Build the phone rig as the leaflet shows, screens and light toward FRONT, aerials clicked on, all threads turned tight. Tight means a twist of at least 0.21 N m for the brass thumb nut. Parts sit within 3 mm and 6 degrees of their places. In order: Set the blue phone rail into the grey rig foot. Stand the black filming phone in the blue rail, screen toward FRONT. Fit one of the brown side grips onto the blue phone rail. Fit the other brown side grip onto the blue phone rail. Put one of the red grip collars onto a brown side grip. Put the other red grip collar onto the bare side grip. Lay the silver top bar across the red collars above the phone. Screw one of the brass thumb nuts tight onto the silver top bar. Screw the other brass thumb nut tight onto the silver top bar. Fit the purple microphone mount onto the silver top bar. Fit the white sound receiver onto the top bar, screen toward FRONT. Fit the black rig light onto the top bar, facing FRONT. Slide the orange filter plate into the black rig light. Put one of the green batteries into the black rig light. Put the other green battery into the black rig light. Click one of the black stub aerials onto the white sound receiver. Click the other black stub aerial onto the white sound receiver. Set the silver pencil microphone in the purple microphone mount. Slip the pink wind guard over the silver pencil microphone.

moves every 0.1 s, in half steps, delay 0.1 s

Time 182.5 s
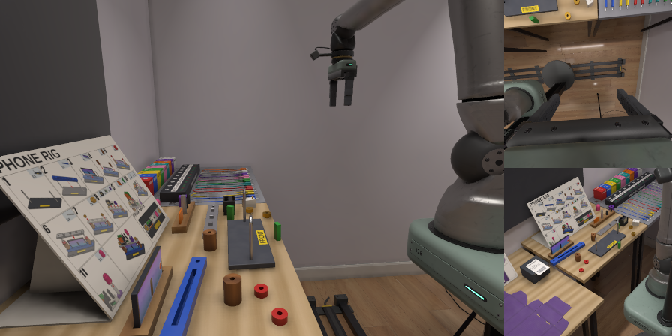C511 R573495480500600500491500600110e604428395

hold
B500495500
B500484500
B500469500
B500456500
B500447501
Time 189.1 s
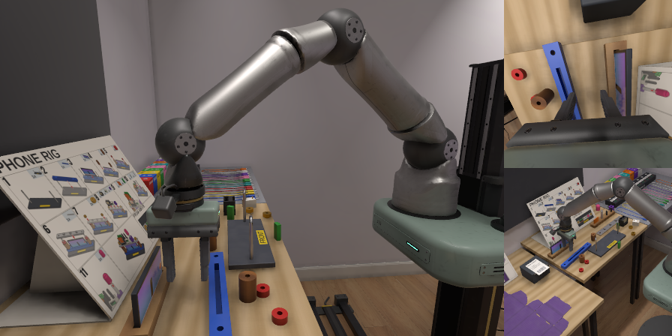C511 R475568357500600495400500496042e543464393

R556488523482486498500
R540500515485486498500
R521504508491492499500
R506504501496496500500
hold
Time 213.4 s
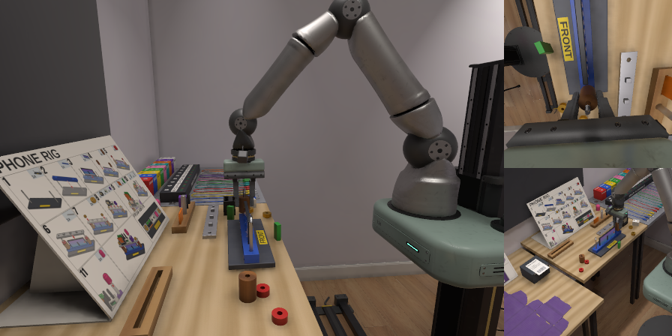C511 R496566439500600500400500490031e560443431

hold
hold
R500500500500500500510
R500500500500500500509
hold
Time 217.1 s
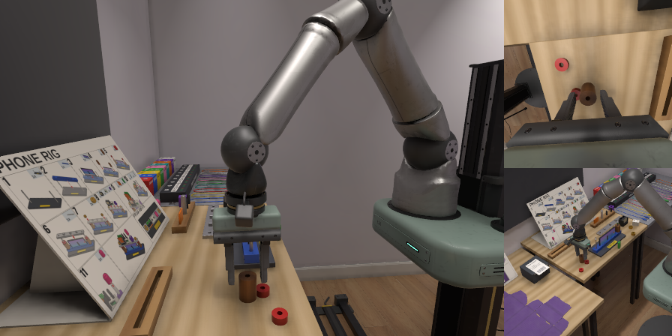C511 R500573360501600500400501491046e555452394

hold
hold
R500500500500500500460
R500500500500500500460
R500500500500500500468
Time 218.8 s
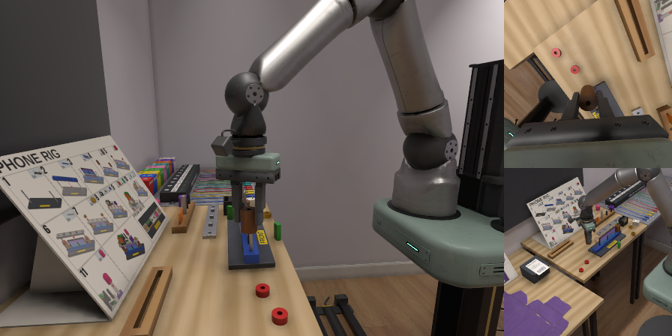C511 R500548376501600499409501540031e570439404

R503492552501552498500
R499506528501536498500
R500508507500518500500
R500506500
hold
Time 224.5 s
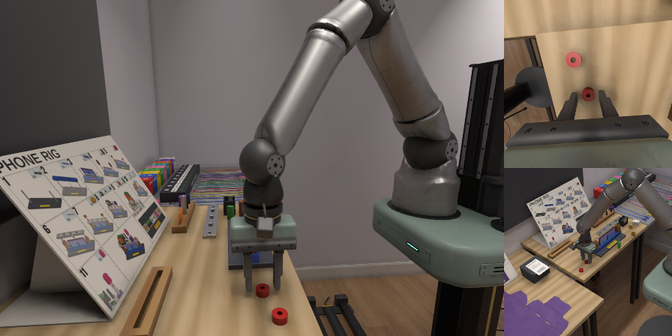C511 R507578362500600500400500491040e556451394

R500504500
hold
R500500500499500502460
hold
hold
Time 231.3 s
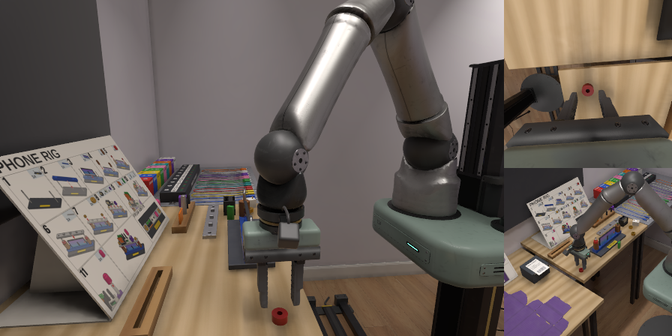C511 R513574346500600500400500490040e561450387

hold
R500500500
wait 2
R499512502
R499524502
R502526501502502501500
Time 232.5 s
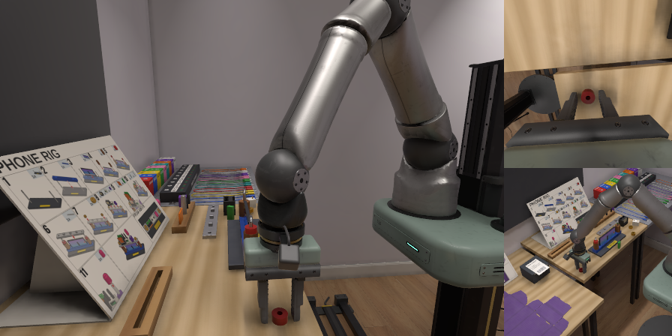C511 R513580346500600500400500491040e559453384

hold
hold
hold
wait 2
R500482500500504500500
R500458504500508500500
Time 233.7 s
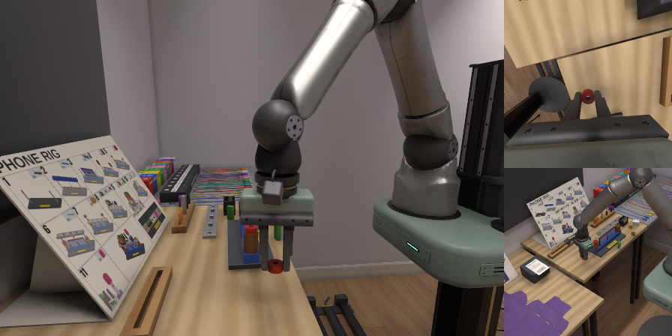C511 R511561356499600500400499509024e567444393

R485452589501520498500
R482460593500520500500
R483468595500520500500
R483474595500520500500
R484478598500518500500
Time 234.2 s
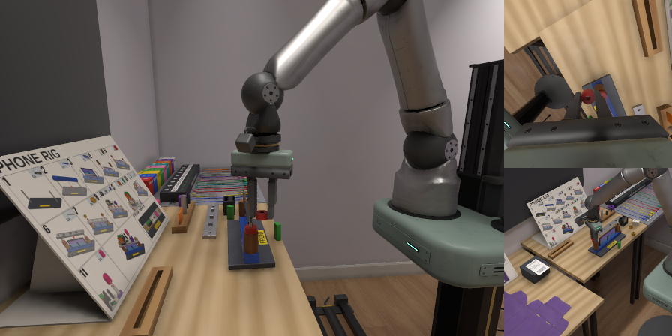C511 R506549381500600500404500528024e574436406

R484482601501518498500
R483486600501518498500
R483490600502518501500
R483492600502520501500
R483496600500522500500
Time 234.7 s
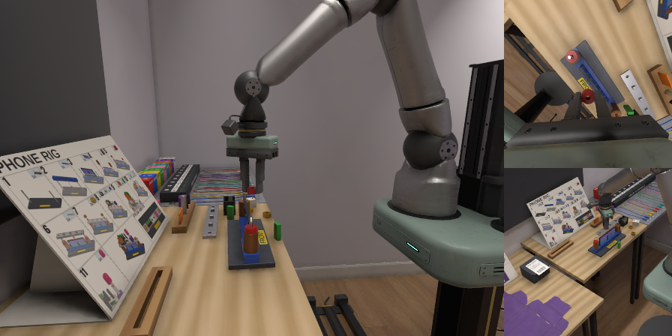C511 R501545409500600500411500545024e576434415

R483500600500522500500e485506517
R483508600500526500500
R484514591502528501500
R488516568502528501500
R494518541500524500500
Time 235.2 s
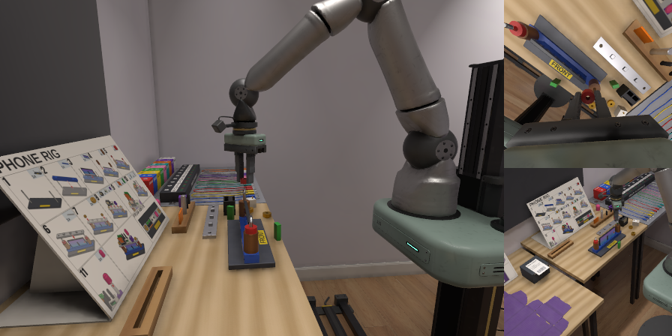C511 R497546436500600500424500566024e571436421

R497512517500514500500
R499506506500506500500
hold
hold
hold
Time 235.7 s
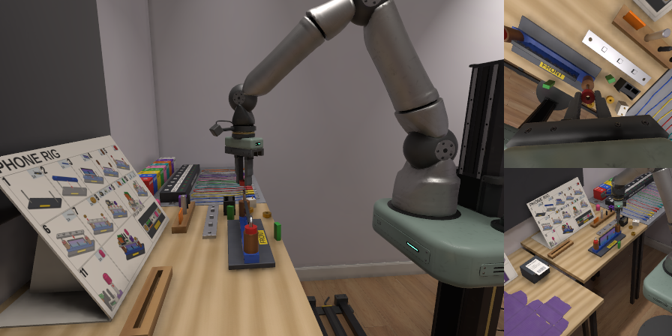C511 R496549439500600500431500572024e568438422

R501508498
R501516498
R500518500
R500516500
R500518500
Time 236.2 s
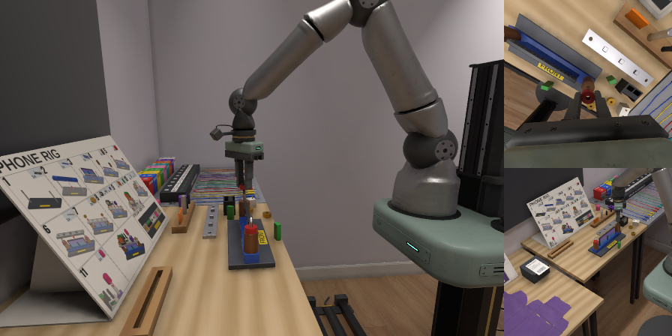C511 R496552439500600500431500572024e566438422

R500518500
R500516500500492500500
R501512498502476501500
R500508500502442501500
R500504500500410500500
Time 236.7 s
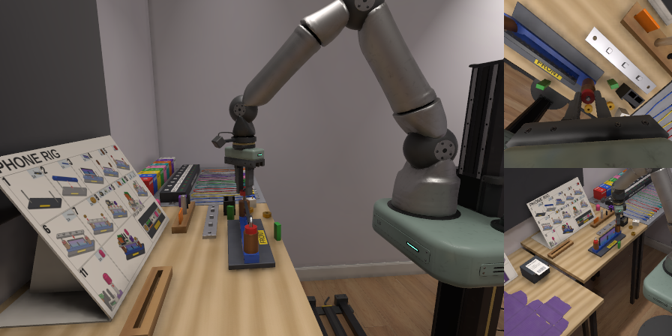C511 R496556439500600501421499561024e564440423

R500502500500396500500
R500500500500402500500
R500500500500440500500
R500500500500480500500
hold
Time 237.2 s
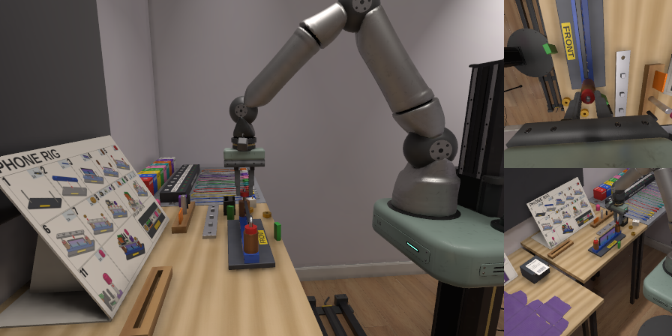C511 R496557439500600500400500491024e565440429

hold
R500508500
R500518500
R500520500
R500516500
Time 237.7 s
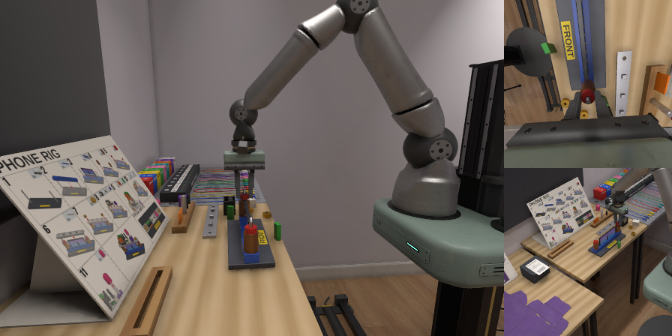C511 R496559439500600500400500491024e564440429

R500510500
hold
hold
R500500500500500500510
hold
hold
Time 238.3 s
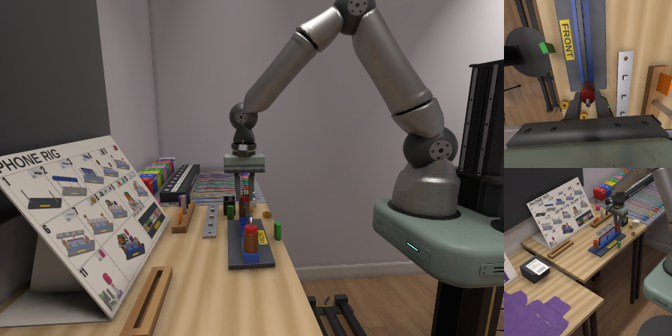C511 R496561439500600500400500491032e562441429

hold
R500490500
R500474500
R493458503
R484446507500500500503
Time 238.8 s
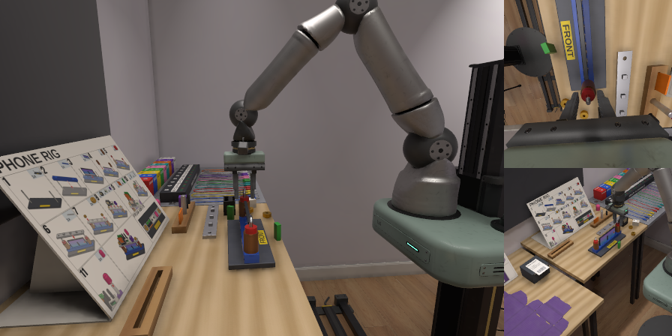C511 R496558439500600500400500491034e564440429

R468452513500500500511
R450476520
R435510525499500497505
R427538527
R431560528
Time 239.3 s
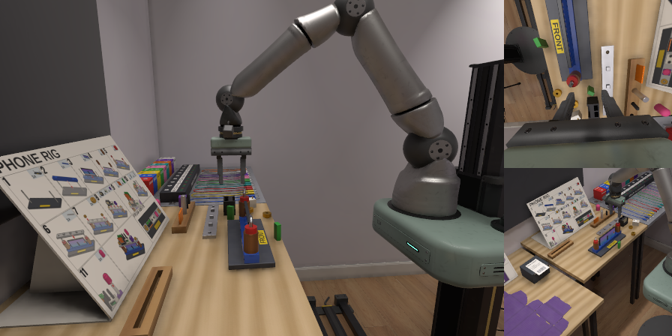C511 R485550443500600500400500491050e560443431

R443574523e433558510
R459576517501500503500
R473570509
R489550507
R496528502
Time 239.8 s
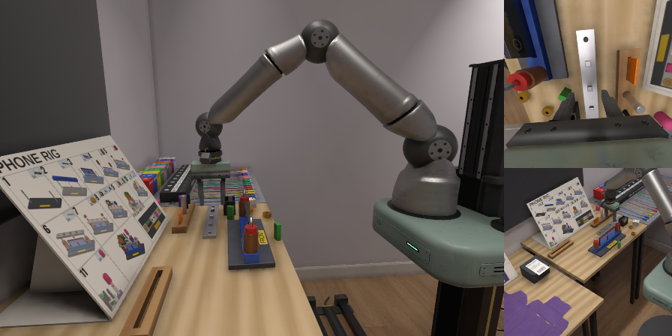C511 R471569449501600500400501491050e543458434

R500510500
hold
hold
R500516500
R500532500
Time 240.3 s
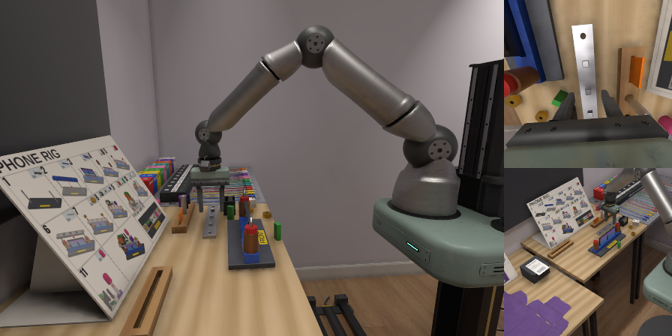C511 R471572449500600500400500491050e542459434

R501536498
R499528497500502500500
R500518500
hold
hold
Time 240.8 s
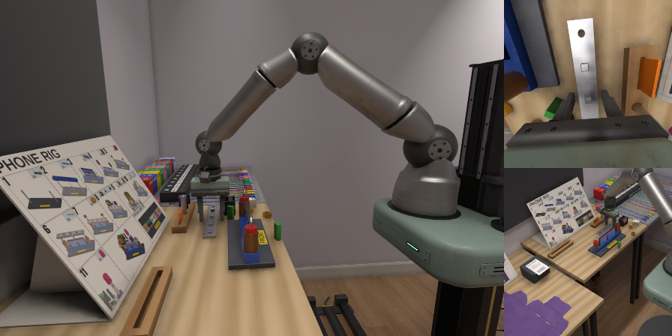C511 R471580449500600500400500492050e539463435

R498498499500500500460
R498500499500500500460
R500500500500500500465
hold
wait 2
R500482500
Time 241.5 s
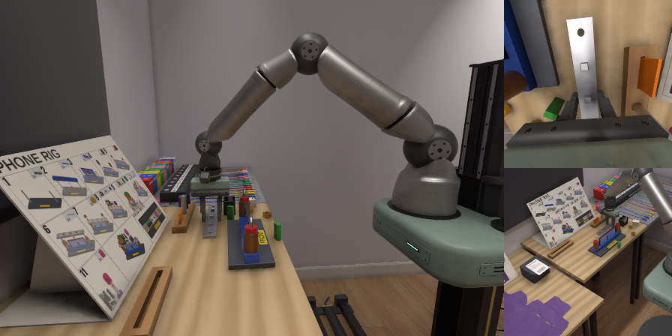C511 R471580449500600500400500492036e539463435

R501462498
R504440493
R510426487
R522420472
R536428454
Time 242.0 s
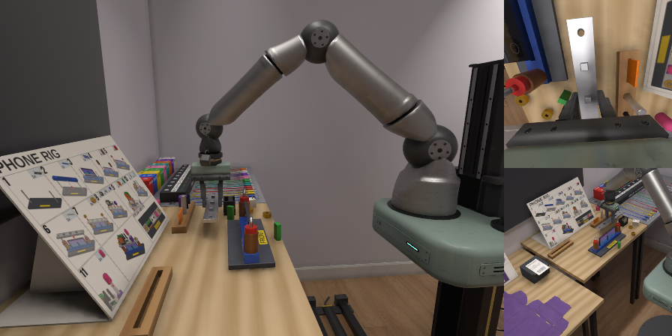C511 R472566447500600500400500492036e544457434

R544438440500498500500
R549448436
R552456431
R553462429
R555468426
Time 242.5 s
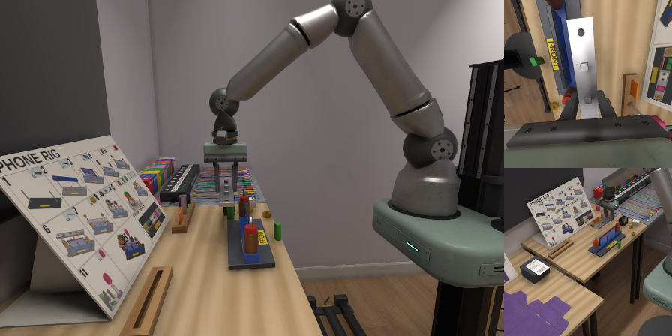C511 R486551429500600500400500491036e559443426

R554478428
R545492439
R534502453
R519508474
R508508491
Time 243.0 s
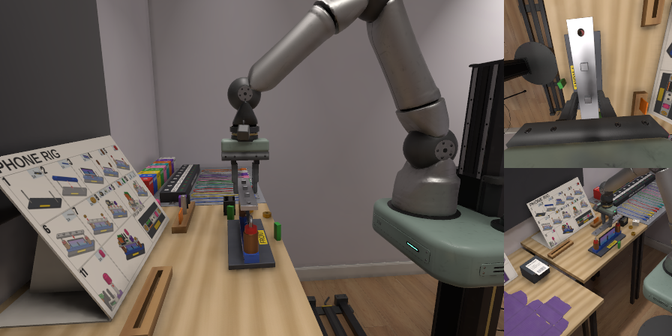C511 R498548413500600500400500491036e571436420

hold
R500500500
hold
hold
R500506500496500500500
R500512500494498499500
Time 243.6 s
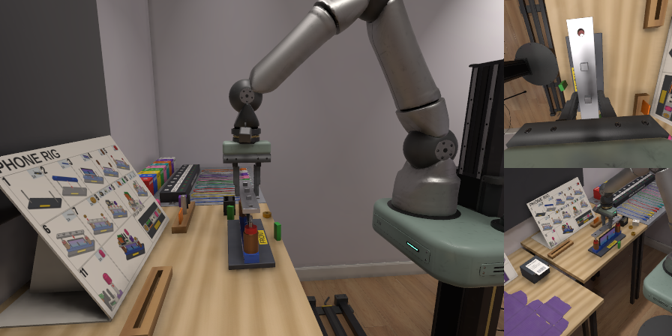C511 R498549413500600500400500491036e571436420

R500512500
R500510500
R500510500
R500510500e497504493
hold
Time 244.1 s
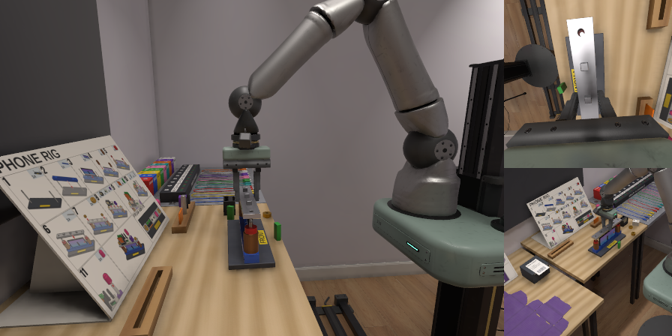C511 R498553413501600497400501490036e569437420

hold
hold
hold
R500510500
R500520500
R500522500
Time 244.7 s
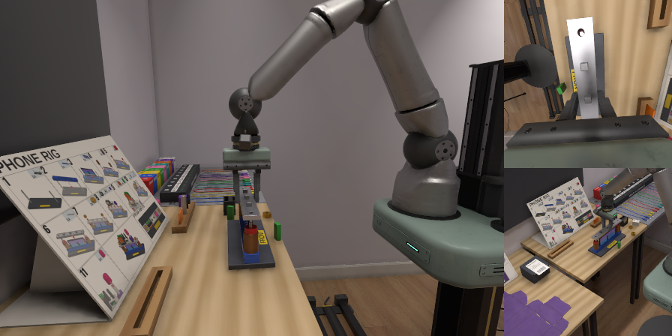C511 R498554413501600497400500490036e568438419

R500518500
R500514500
hold
hold
R500500500
R500490500
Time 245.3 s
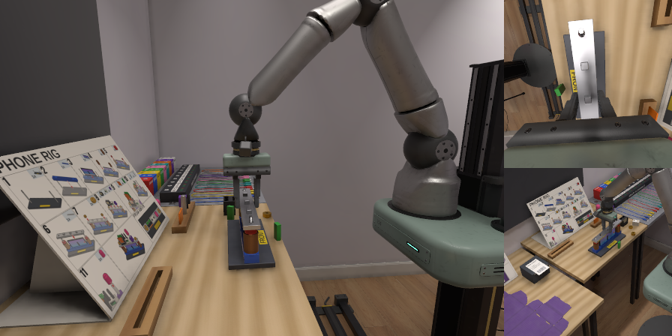C511 R498557413500600498401500490036e566439419

R500480500497500501500
R500472500
R500472500
R501476498
R500484500
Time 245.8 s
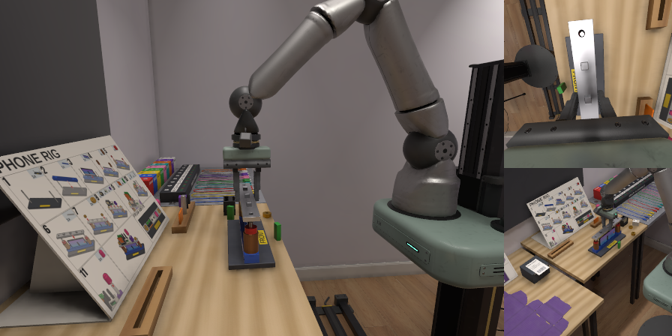C511 R498552413500600497400500490036e569437420

hold
hold
hold
R500502500497502501500
R500506500494502499500
R500508500
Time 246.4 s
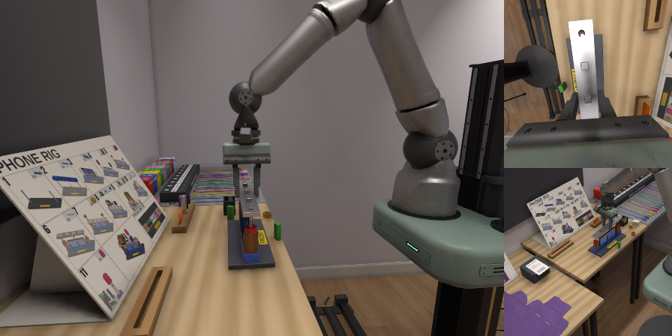C511 R498550413500600496400500491036e570437420

R500508500
R502508501
R502508501
R500506500
hold
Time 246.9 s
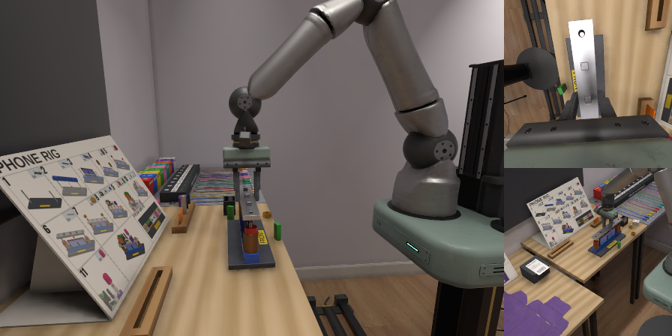C511 R499553413501600494400501491036e568437421

hold
hold
R500508500
R500520500
R500524500
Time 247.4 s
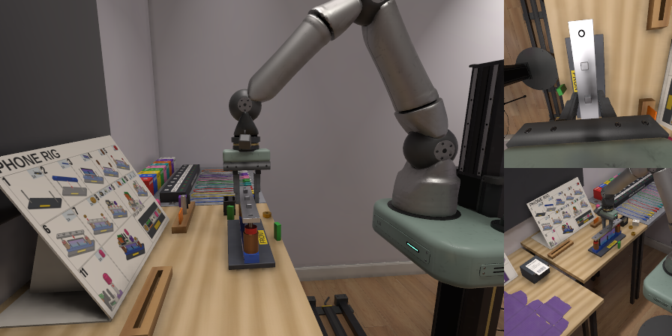C511 R499555413501600494400501491036e568438421

R500518500
R500510500
hold
R502502501500500500500
hold
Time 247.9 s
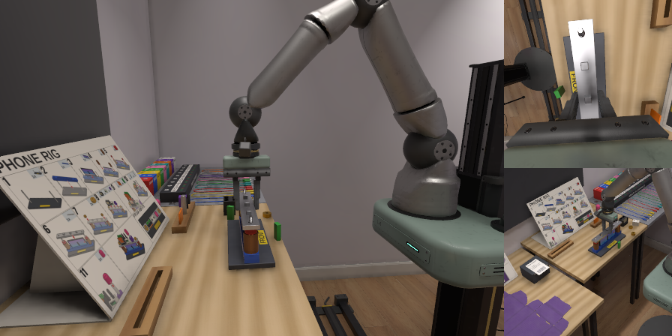C511 R498558413501600494400500491036e565439421

R502502501500500500510
R500502500500500500509
hold
hold
R500498500
R500482500
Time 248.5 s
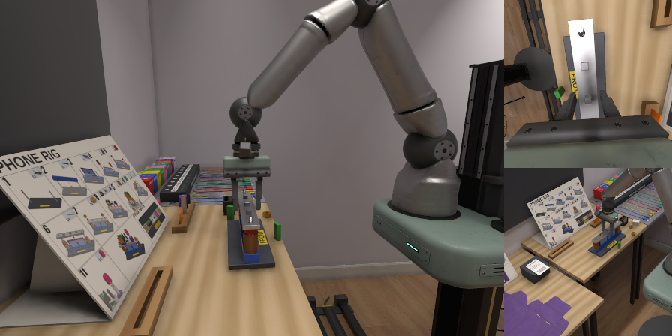C511 R498558413500600494400500491045e566439421

R501464503
R506458518501494498500
R513460536503488499500
R522470563503486502500
R531482587503486502497
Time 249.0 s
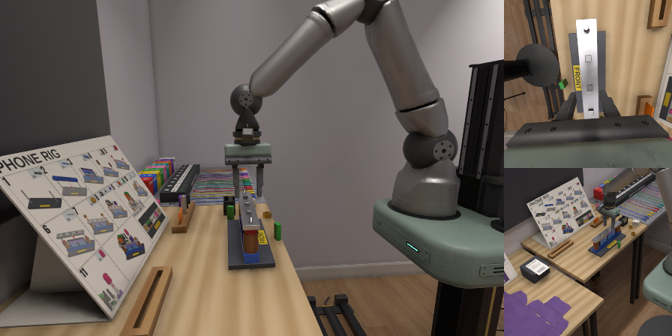C511 R500550417501600495401500486045e571436422

R533498598503488499500
R533512598503488499500
R534532594503488499500
R532550586503490499500
R525568570504490500500
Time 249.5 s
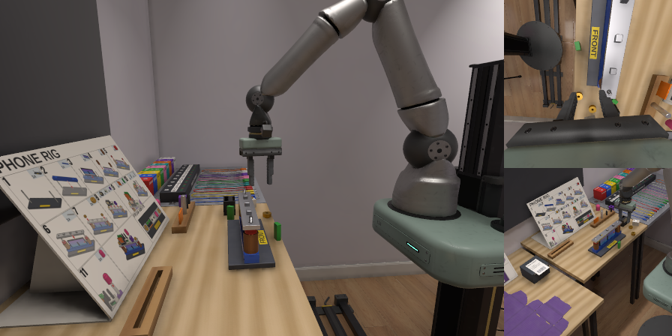C511 R509551443501600497403500474042e576434430

R518582554504490500500
R510580532502492501500
R506570518502494501500e454526516
R503544507502496501500e469518504
R500520500
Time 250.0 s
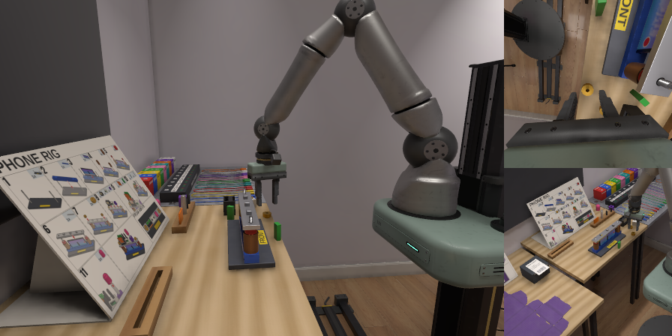C511 R513571456500600500406500466042e565441438

hold
R500500500
hold
hold
R500514500
R500526500500498500500
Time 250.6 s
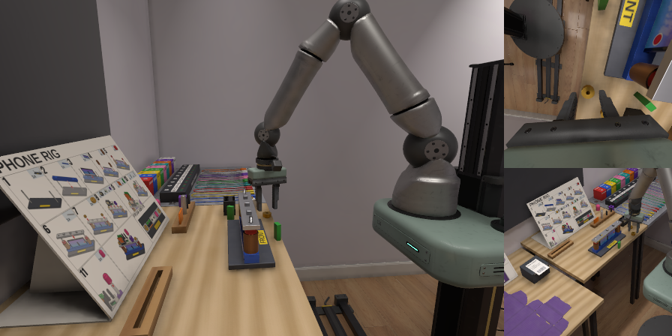C511 R513574456500600500406500466042e563442438

R500528500
R500522500
R500514500
R500504500
hold
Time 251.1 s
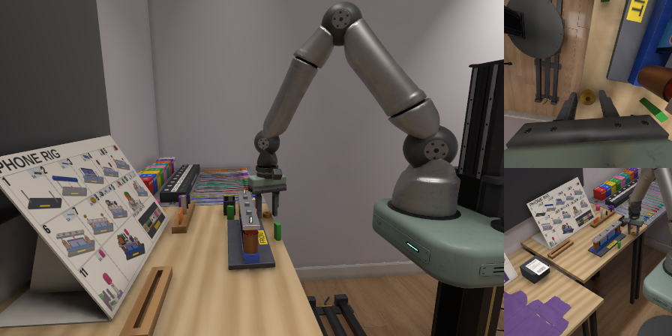C511 R513580456500600500406500465042e559445440

R500500500500500500460
hold
hold
hold
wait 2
R501480498500494500500
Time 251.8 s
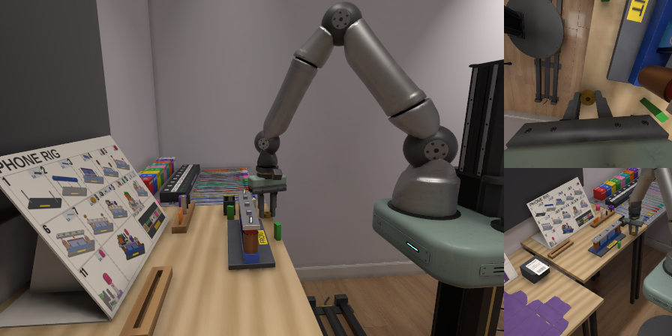C511 R513580456500600500406500465027e559445440

R499458494500486500500
R496436483500474500500
R494422468500462500500
R491422450500456500500
R487430433500454500500
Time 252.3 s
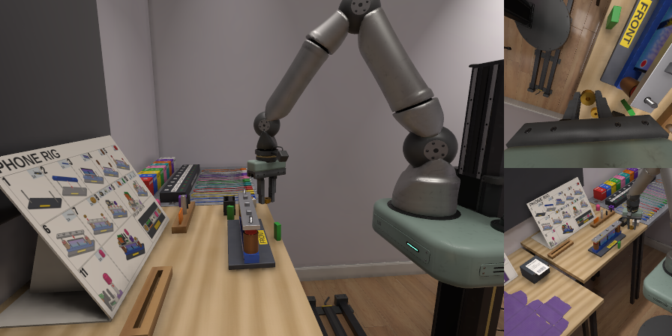C511 R512564451500600500418500443027e569438437

R483440421500456500500
R484450412500458500500
R483460410498460499500
R483466407498460499500
R482474404500460500500
